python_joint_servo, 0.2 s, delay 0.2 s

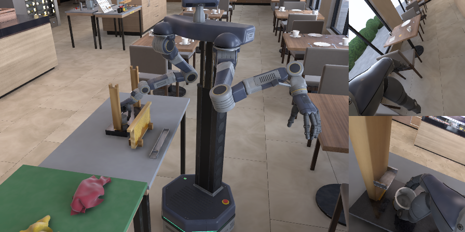R joints 3 -38 29 110 10 -33 42, 273 -400 64, 32 13 -94, 48 -87 4, 50, tips 15 13 124, 24 78 125, 6 78 125, -10 43 56, -22 42 51. L joints 37 76 72 100 -35 -98 -60, 216 659 361, 14 3 -99, -49 -86 -10, 96, tips 15 12 123, 21 -106 124, 4 -106 125, -13 -107 122, -28 -104 102. Torso joints 668. Base. Camera 1295 1019 963, -64 -61 -46, -68 73 -1
right.servo_j([0.048, -0.669, 0.504, 1.917, 0.166, -0.573, 0.734])
right.gripper.move(0.050)
right.move_thumb(0.015, 0.013, 0.124)
right.move_index(0.024, 0.078, 0.125)
right.move_middle(0.006, 0.078, 0.125)
right.move_ring(-0.010, 0.043, 0.056)
right.move_little(-0.022, 0.042, 0.051)
left.servo_j([0.646, 1.319, 1.257, 1.752, -0.618, -1.706, -1.053])
left.gripper.move(0.096)
left.move_thumb(0.015, 0.012, 0.123)
left.move_index(0.021, -0.106, 0.124)
left.move_middle(0.004, -0.106, 0.125)
left.move_ring(-0.013, -0.107, 0.122)
left.move_little(-0.028, -0.104, 0.102)
torso.move(0.668)
base.move(0.000, 0.000, 0.000)

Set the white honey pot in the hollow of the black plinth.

right.servo_j([0.053, -0.661, 0.494, 1.882, 0.161, -0.534, 0.733])
right.gripper.move(0.035)
right.move_thumb(0.016, 0.029, 0.122)
right.move_index(0.023, 0.070, 0.124)
right.move_middle(0.006, 0.070, 0.123)
right.move_ring(-0.010, 0.044, 0.056)
